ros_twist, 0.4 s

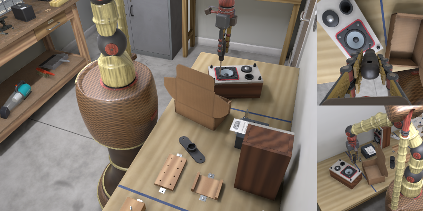R 451 243 266, -1 -1 -100, -13 -99 1, 29. Base. Camera 692 -876 935, -35 66 -66, 91 41 -7

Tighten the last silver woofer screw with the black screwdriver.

twist: {linear: {x: 0.001, y: 0.002, z: 0.000}, angular: {x: -0.01, y: 0.00, z: -0.74}}
gripper: {position: 0.021}
cmd_vel: {linear: {x: 0.000, y: 0.000}, angular: {z: 0.000}}
